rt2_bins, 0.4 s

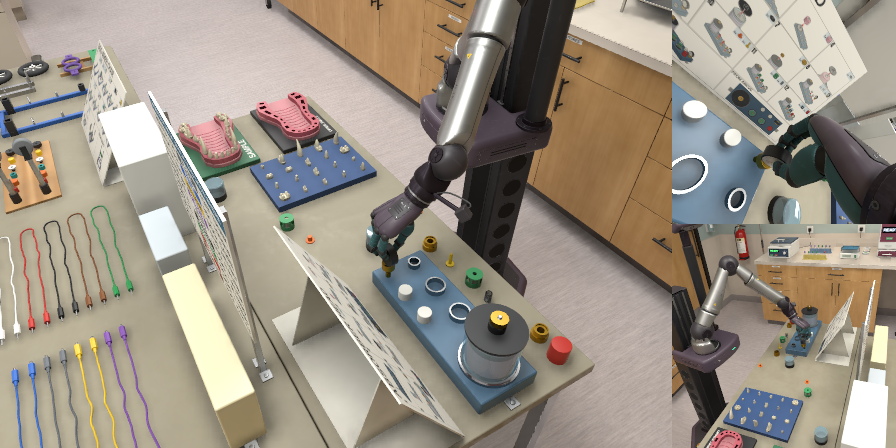R 445 368 119, 4 -18 -98, 99 16 1, 13, tips 15 33 124, 23 60 125, 6 60 125, -10 43 56, -22 41 51. Base. Camera 792 1080 923, -23 -70 -67, -94 35 -5

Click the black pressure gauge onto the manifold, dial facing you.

0 128 128 126 128 128 128 254 128 128 128 128 128 128 128 128 128 128 128 128 128 128 128 128 128 128
